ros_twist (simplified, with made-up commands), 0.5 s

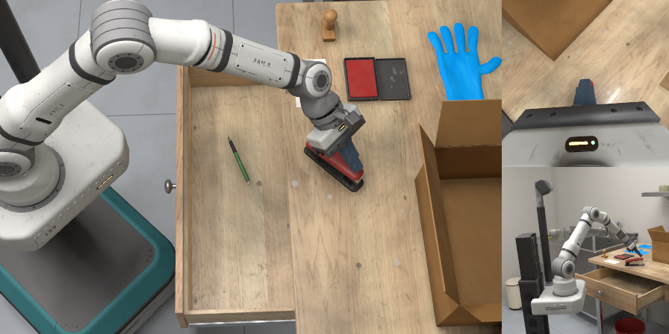R 575 464 253, 64 0 -77, -1 -100 -1, 0. Camera 838 -141 1566, -29 31 -90, 73 68 0

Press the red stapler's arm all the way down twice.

twist: {linear: {x: 0.008, y: 0.002, z: -0.079}, angular: {x: 0.00, y: 0.00, z: 0.00}}
gripper: {position: 0.000}
